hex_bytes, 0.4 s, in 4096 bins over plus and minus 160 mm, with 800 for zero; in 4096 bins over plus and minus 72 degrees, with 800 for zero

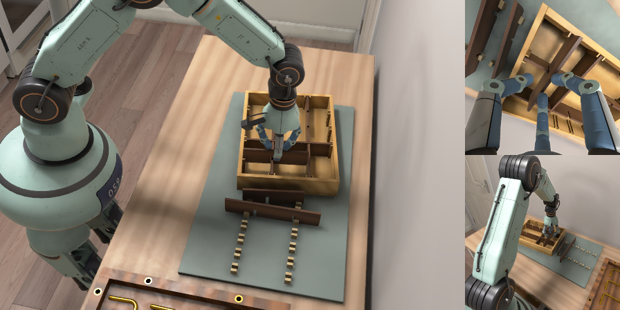R 110 907 867, -1 100 0, 8 0 100, 32, tips 0 -24 147, 20 12 146, -20 12 147. Base. Camera 1024, 0 73 68, 100 0 0

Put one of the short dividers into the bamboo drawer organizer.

7D87F193F7FD7F87FFC5F80080080080C7FF7FC800800800800800800
